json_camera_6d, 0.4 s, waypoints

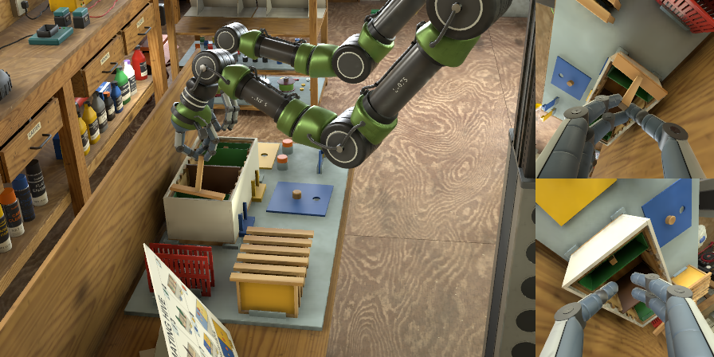R -123 -145 2079, 11 99 8, 75 -3 -66, 17, tips 0 -18 146, 12 17 147, -12 16 146. L -159 -58 1787, 11 72 68, -94 30 -17, 0, tips 0 9 144, 12 -12 148, -12 -1 143. Base. Camera 1089, -4 -87 -49
{"right": {"position": [-0.123, -0.145, 2.079], "rotation": [0.656, -0.127, 0.744, 0.747, -0.028, -0.664], "gripper": 0.017, "thumb": [0.000, -0.018, 0.146], "index": [0.012, 0.017, 0.147], "middle": [-0.012, 0.016, 0.146]}, "left": {"position": [-0.159, -0.058, 1.787], "rotation": [0.330, 0.624, -0.708, -0.938, 0.300, -0.172], "gripper": 0.000, "thumb": [0.000, 0.009, 0.144], "index": [0.012, -0.012, 0.148], "middle": [-0.012, -0.001, 0.143]}, "base": [0.000, 0.000, 0.000]}

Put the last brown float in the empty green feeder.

{"right": {"position": [-0.123, -0.145, 2.080], "rotation": [0.656, -0.126, 0.744, 0.748, -0.029, -0.664], "gripper": 0.016, "thumb": [0.000, -0.018, 0.145], "index": [0.012, 0.017, 0.147], "middle": [-0.012, 0.016, 0.146]}, "left": {"position": [-0.163, -0.078, 1.849], "rotation": [0.365, 0.443, -0.819, -0.926, 0.269, -0.266], "gripper": 0.000, "thumb": [0.000, 0.000, 0.141], "index": [0.012, 0.001, 0.142], "middle": [-0.012, 0.000, 0.143]}, "base": [0.000, 0.000, 0.000]}
